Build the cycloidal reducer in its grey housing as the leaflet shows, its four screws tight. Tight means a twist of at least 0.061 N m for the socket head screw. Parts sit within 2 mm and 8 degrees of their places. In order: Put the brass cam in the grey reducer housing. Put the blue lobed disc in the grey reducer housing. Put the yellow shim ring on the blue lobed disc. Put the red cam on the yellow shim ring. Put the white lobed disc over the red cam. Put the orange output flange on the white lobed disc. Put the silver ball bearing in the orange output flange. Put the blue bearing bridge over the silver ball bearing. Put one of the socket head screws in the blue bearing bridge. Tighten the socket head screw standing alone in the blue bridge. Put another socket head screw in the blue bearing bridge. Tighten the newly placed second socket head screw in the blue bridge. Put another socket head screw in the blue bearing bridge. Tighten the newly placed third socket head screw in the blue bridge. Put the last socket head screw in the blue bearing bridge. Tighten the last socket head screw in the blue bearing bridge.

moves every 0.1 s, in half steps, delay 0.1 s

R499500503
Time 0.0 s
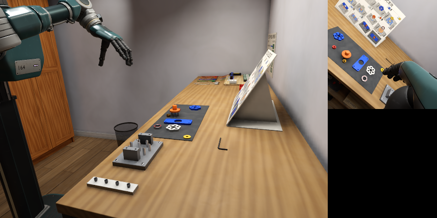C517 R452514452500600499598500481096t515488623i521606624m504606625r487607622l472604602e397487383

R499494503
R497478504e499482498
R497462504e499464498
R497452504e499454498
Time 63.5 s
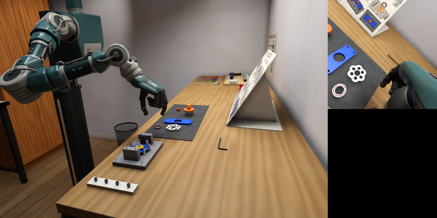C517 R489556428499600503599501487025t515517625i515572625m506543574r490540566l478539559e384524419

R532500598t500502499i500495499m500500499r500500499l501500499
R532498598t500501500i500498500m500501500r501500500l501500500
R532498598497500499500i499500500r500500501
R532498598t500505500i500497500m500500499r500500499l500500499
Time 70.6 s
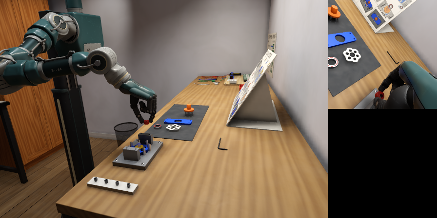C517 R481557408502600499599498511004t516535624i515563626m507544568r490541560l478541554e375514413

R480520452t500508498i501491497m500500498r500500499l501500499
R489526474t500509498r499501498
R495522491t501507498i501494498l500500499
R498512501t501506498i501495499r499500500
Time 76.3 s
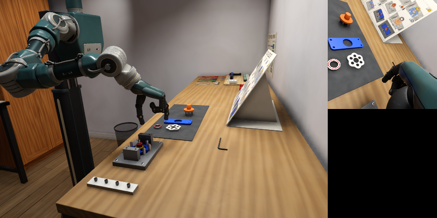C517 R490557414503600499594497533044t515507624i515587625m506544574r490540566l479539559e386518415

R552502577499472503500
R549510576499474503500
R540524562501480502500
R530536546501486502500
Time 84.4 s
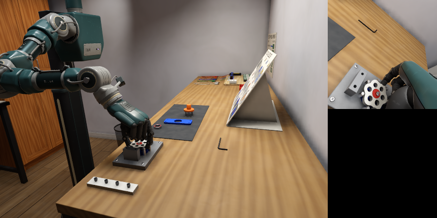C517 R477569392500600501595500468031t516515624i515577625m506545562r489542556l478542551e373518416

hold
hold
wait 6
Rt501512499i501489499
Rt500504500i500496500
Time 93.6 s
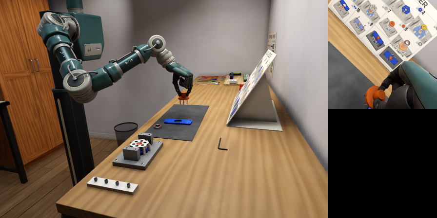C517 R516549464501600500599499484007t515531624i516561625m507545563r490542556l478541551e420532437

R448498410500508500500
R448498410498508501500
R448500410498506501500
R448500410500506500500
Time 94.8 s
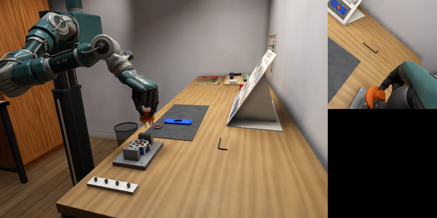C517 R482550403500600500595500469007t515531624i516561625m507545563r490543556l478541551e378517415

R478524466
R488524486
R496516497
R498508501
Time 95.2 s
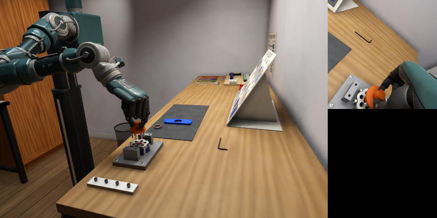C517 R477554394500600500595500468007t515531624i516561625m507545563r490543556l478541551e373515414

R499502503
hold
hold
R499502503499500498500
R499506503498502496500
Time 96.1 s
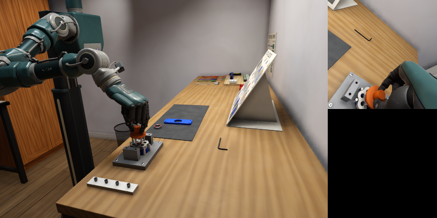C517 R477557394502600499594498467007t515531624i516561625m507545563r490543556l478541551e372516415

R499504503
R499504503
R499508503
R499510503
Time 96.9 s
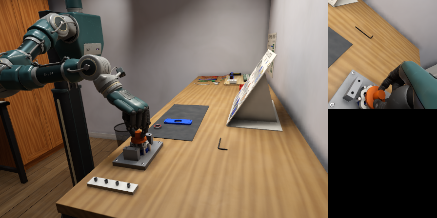C517 R477561394501600499594498466007t515531624i515561625m507545563r490543556l478541551e372517416

R499510503
R499510503
R499508503
hold
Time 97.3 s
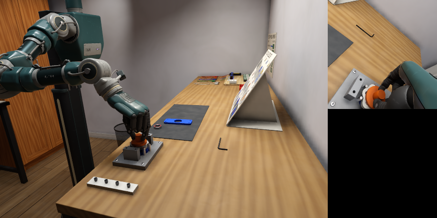C517 R477564394502600499594498466007t516532624i515561625m507545563r490543556l478541551e372518416

hold
R499498503
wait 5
Rt501506498i501494498
Rt500501500i500499500
Rt500499500i500501500
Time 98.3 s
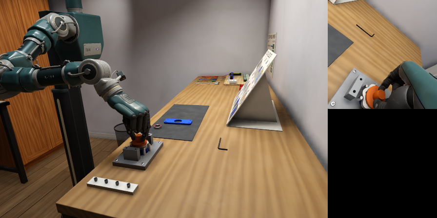C517 R477564394502600499594498466008t516531624i515561625m507545563r490543556l478541551e372518416

Rt500499500i500502500
Rt500498500i500502500
Rt500498500i500503500
Ri500502500
Ri500502500m500499504r500500503l500500502
Rt500499500i500502500m500498507r500499504l500499503
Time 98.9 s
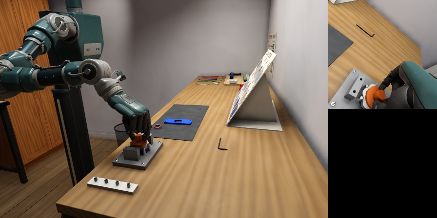C517 R477564394502600499594498466012t515528624i515565625m507545563r490543556l478541551e372518416

Rm500499507r500497504l501498506
R499494503t500499500r500498505
R499488503m499501503r500499505l500500503
R499476503m499500502l500500502
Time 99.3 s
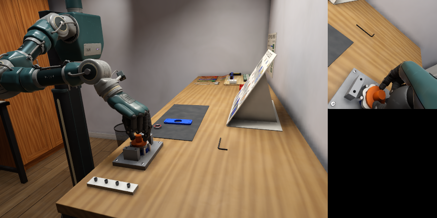C517 R477564394501600499594498466013t515527624i515567625m507544570r491540562l479539557e372518416

R497466504m500500502
R499458503m500500502r500500502
R498454501m500500502l500500501
R499462503
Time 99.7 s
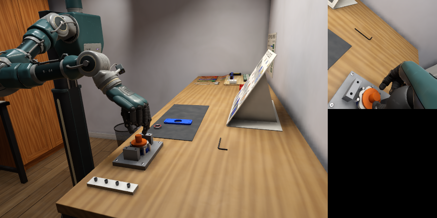C517 R477557394502600499594498466014t515527624i516567625m506544573r491540565l479539559e372516415

Rm500500501
R499494503
hold
hold
R504498525t500493501i500506500
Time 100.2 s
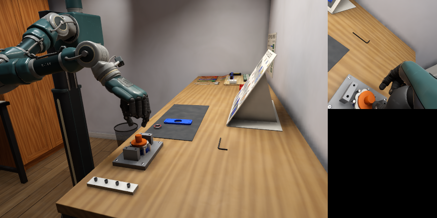C517 R477553394502600499594498466014t515527624i516567625m506543574r491540566l479539559e372514414

R509498549t500490501i500509500
R516498572
R521498586500502500500
R521498595501502502500
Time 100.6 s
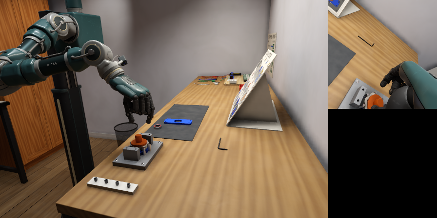C517 R479552403502600499594498466026t515519625i516575625m506544574r491540566l479540559e373516415

R523498598
R523500598
R521504599501502502500
R522512597
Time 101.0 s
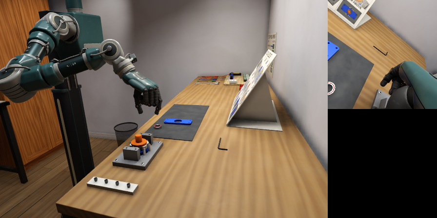C517 R484552423501600499594499465028t515517625i515576625m506544574r491540566l479540559e381524419

R521524590
R515542569
R507554546500502500500
R502554521
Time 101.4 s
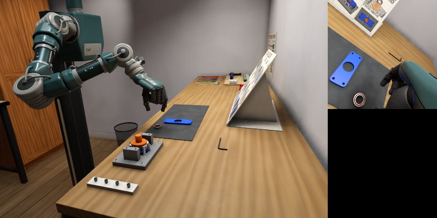C517 R488558442500600500593499464028t515517625i515576625m506544574r491540566l479540559e389532425

R500542509
R499526503
R501510502
R498504501
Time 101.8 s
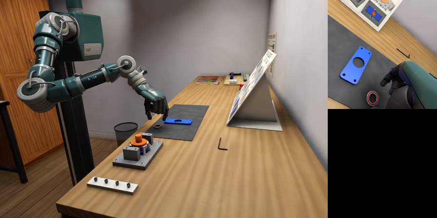C517 R489567444500600500593500463028t515517625i515576625m506544574r491540566l479540559e388536429

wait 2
R499498503
hold
R499506503
R501516502
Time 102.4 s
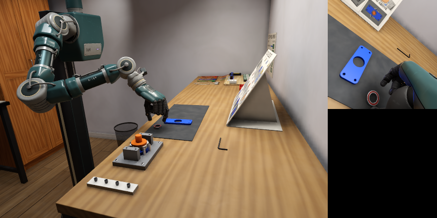C517 R489568444500600500593500463028t515517625i515576625m506544574r491540566l479540559e388536429

R501520502
R499520503
R499518503
R499516503
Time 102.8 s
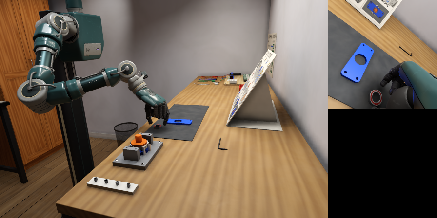C517 R489572444500600500593500464028t515517625i515576625m506544574r491540566l479540559e387537430

R498512501
R499506503
R499502503
hold
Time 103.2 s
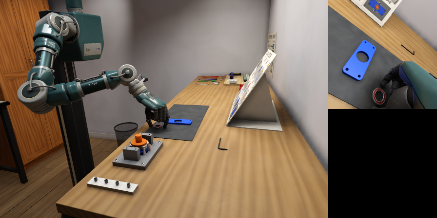C517 R489575444500600500593500463028t515517625i515576625m506544574r491540566l479540559e386538430

Rt500500499i499501500
hold
Rt500505500i499498500
Ri500495500
hold
R498500501501500502500t500504500i500494500
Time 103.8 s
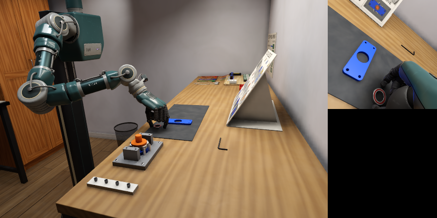C517 R489575444501600500593499464023t515521625i515575626m506544574r491540566l479540559e386538430

Rt500504500i500494500
Rt500505500i500494500
Rt500505500i500493500
Rt500505500i501492500
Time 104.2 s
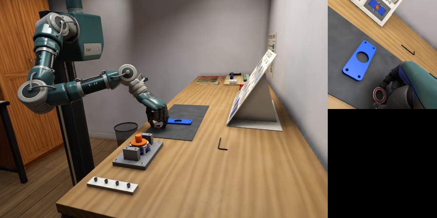C517 R489574444500600500593500464017t515526625i515572626m506544574r491540566l479540559e387537430

Rt500500499i501491499
Rt500503499i501492498r500500499
Rt500508498i501489497m500500498r500500498l500500498
Rt501515497i501487497m500500497r500500497
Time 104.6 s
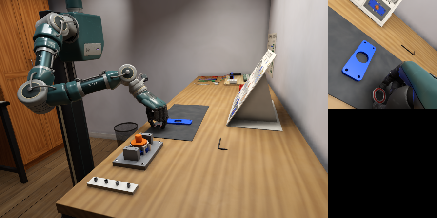C517 R489574444500600500593500464016t515526624i515569626m506544574r491540566l479540559e387537430

Rm500500497r500500497l501500497
Rm500500497r500500497
Rt501512497i502487497m500500497r500500497l501501498
Rm500500497r500500497l500500498
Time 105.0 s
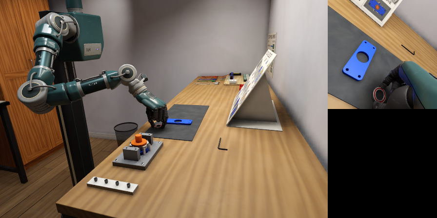C517 R489574444500600500593500464014t515528625i514569626m506544570r491540562l479540556e387537430

hold
R499498503m500500497r499500497l500500498
R499482503
R499460503m500500497r500501498l500501498
R498432501
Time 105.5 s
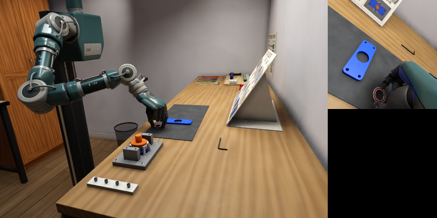C517 R489573444500600501593500464014t515528625i515569626m506544566r490540558l479540553e387537430

R499416498500498500500
R492416475500496500500m500501498r499501499l500501499
R486426449
R480446425500498500500
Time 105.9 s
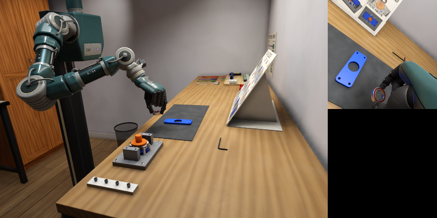C517 R488558442500600500594500465014t515528625i515569626m507544564r490541557l478541552e389532426

R477470411500498500500r500502499
R474488403500498500500
R473496402500496500500e452454471
R473498402
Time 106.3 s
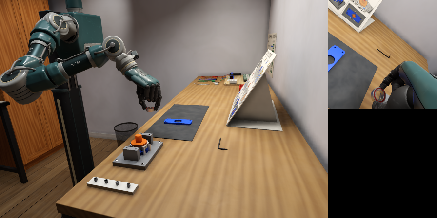C517 R484550423500600500594500466014t515528625i515569626m507545562r490543556l478542551e382523418

R475500405
R477506415499498498500
R481512427
R486520449
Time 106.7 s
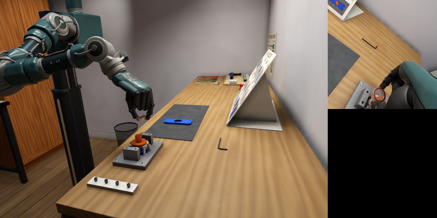C517 R478551402500600500595500468014t515528625i514569626m507545562r490543556l478542551e374515414

R491526473
R495522491
R498510501
R500504504
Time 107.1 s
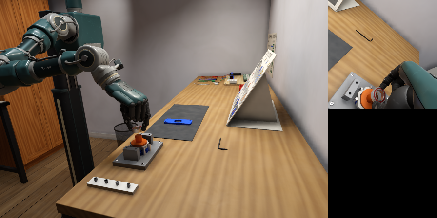C517 R477556394500600500595500469014t515528625i514569626m507545562r490543556l478542551e372515414

hold
R499500503
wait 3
R499500503
R499504503502500504500
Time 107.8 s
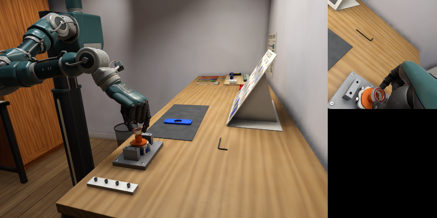C517 R477557394500600500595500469014t515528625i514569626m507545562r490543556l478542551e372516414

R501508502503500505500
R501508502
hold
R496504502
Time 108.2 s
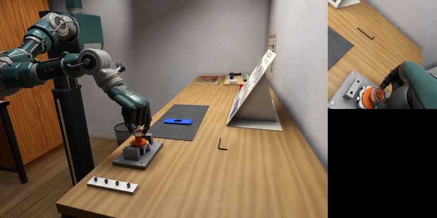C517 R477558394498600501595503469014t515528625i514569626m507545562r490543556l478542551e374516415

R496506502
R499510503
R499510503
R499508503
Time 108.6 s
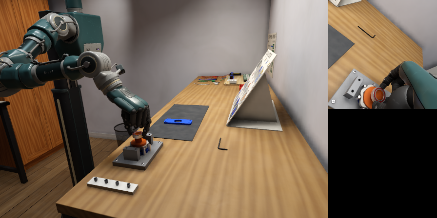C517 R477560394498600501595503469014t515528625i514569626m507545562r490543556l478542551e373517415

R499508503
R499508503
R499508503
R499508503
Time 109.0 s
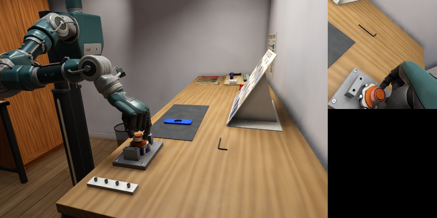C517 R477562394498600501595503469014t515528625i514569626m507545562r490543556l478542551e373518415

R499508503
R499506503
hold
hold
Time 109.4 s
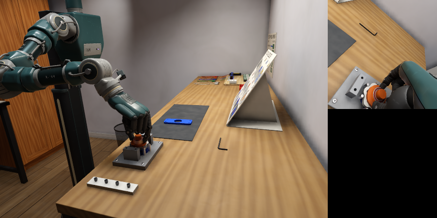C517 R477564394498600501595502469014t515528625i514569626m507545562r490543556l478542551e374518416

Rt501508498i501492498
Rt500502500i500498500
Rt500499500i500501500
Rt500499500i500501500
Rt500498500i500502500
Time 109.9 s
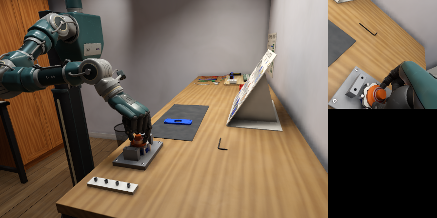C517 R477564394498600501595502469016t515526625i514570626m507545562r490543556l478542551e374518416

Rt500498500i500503500
Rt500494500i500505500m500499503r500499502l500499501
Rt500495500i501505500m500499507r500497503l500500503
Ri501503499m500499508r500498506l500499504
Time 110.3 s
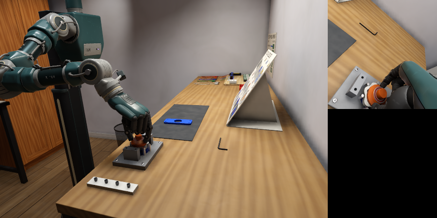C517 R477565394498600501595503469021t515523625i514573626m507544563r490543556l478541552e374518416

Rt500499500i500499500m500500506r500499504
R499494503i500498500m500500505l501497504
R499488503i500498500r500500502l501498503
R499480503r500500502l501499503
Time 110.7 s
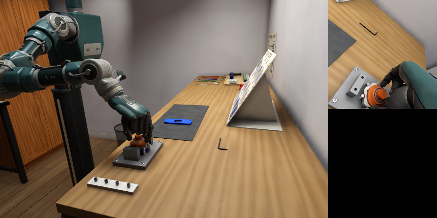C517 R477564394498600501595503469024t515520625i515575626m507543572r490540562l478540556e374518416

R499470503i500499500r500500502
R499460503r500500502
R499454503502500499500r500500502
R497458504
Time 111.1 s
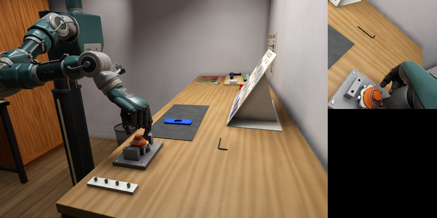C517 R477558394498600501595502469024t515520625i515574626m507543574r490540564l479539559e374516415

R499476503
R499492503
hold
hold
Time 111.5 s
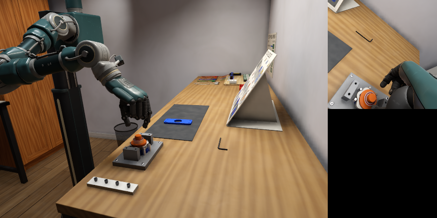C517 R477553394498600502595503469024t515520625i515574626m507543574r490540566l479539559e374514414

hold
Rt500495501i500506501
Rt500485501i499518501
Rt500475499i500526499
Rt500475497i500524497
Rt501483497i501514497
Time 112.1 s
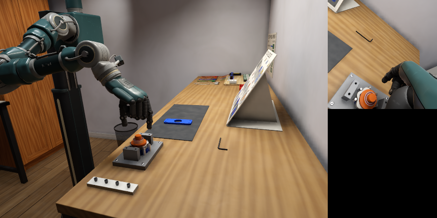C517 R477553394498600502595503469048t515505626i514592627m507543574r490540566l479539559e374514414

hold
hold
Rt500499500
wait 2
R510498524500488500500t500509501i500496501
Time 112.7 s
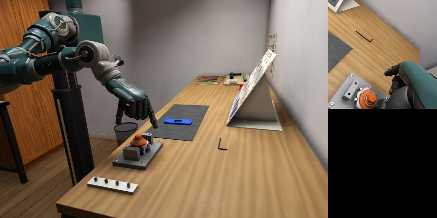C517 R477553394498600502595503469072t515488623i515606624m507543574r490540566l479539559e374514414

R524498548500474500500t500515502i500491502
R538498571499460498500t500514499i500489501
R544496583499450498500t500512493i500487496
R546496591499442498500t500512486i500488492
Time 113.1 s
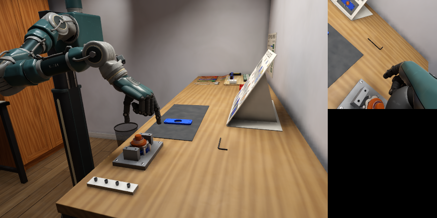C517 R481553403498600502599502486054t515502624i515597625m507543574r490540566l479539559e378516414

R546496591501440497500t500509486i500488485
R545496589501438497500t500504497i500496497
R544496588501438497500t500503501i501494496m500500498r500500498l500501498
R544496588499438498500t499501497i500499495m500500501r500500501l500500501
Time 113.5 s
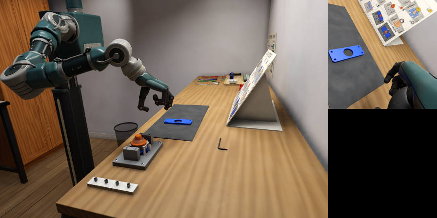C517 R492553422499600501595501530033t515514611i515581614m507543574r490540566l479539559e390520417

R544498588500440500500t500500495i499500495m500500501r500500501l500500501
R544500588500440500500i499501497
R545506589501438497500i500500499
R543522586499440498500
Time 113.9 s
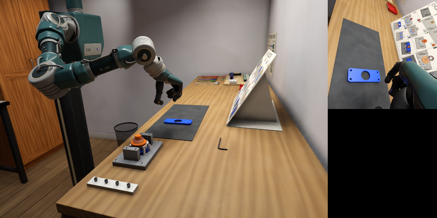C517 R502553440499600500572501569032t515515608i515580610m507543574r490540566l479539560e408522423

R539542577499444498500
R523560551500452500500
R509570522500464500500
R501562506499480498500
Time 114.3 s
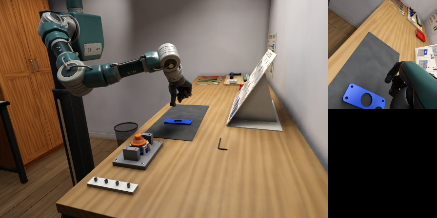C517 R510561456499600499537501593032t515515608i516579609m507543574r490540566l479539560e424523432

R497546504
R497526504
R499512503
hold
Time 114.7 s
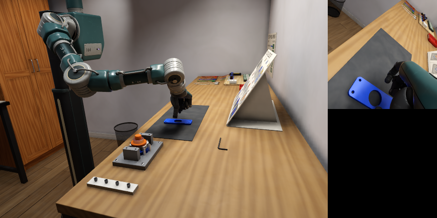C517 R510572456500600499529501596032t515515608i516579609m507543574r490540566l479539560e426526435

hold
R499498503
hold
R499500503
R498506501
R497514499
